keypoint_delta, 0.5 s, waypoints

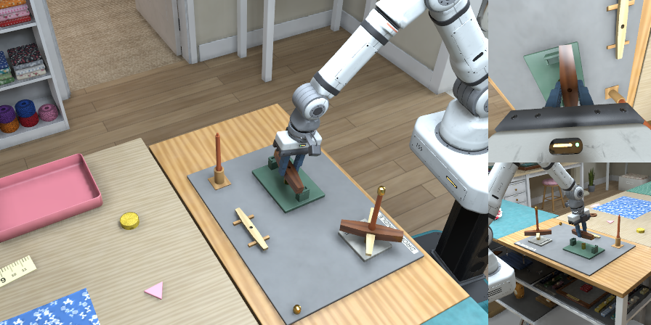R 121 956 1014, -17 99 -1, -92 -16 -35, 29. Base. Camera 1953, 0 68 74, 100 0 0

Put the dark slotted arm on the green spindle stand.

R506508532466494485522503501 B499500500
